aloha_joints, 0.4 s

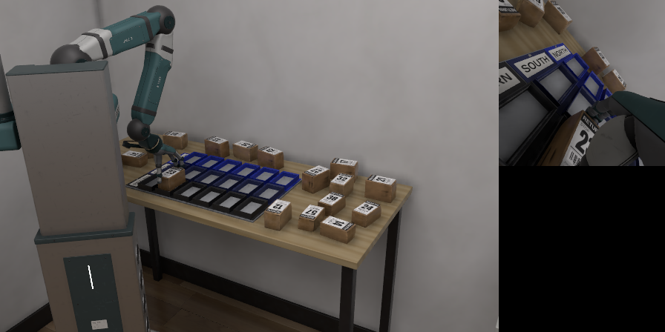R joints 48 71 137 -66 -10, 277 -229 65, -6 -9 -99, 76 -65 1, 96, tips 14 -7 124, 21 105 124, 4 102 125. Torso joints 862. Base. Camera -1471 -329 851, 91 -10 -40, -12 -99 -3
[0.842, 1.233, 2.395, -1.149, -0.176, 1.00, 0.014, -0.007, 0.124, 0.021, 0.105, 0.124, 0.004, 0.102, 0.125, 0.862, 0.000, 0.000, 0.000]

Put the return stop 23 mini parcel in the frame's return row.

[0.843, 1.277, 2.359, -1.158, -0.176, 0.99, 0.014, -0.008, 0.124, 0.021, 0.106, 0.123, 0.004, 0.103, 0.125, 0.863, 0.000, 0.000, 0.000]
